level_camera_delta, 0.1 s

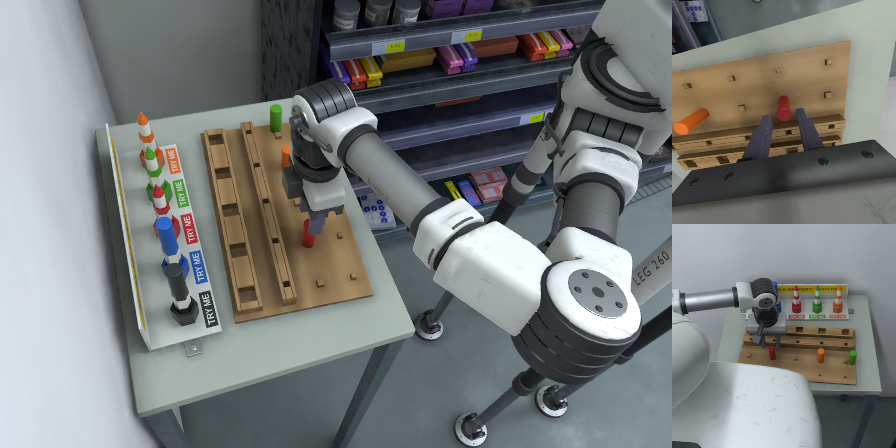R 35 691 486, 0 100 0, 33 0 -94, 34. Base. Camera 776, 9 82 56, 99 -11 0

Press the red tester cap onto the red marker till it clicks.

R500500501500500500500 B500500500
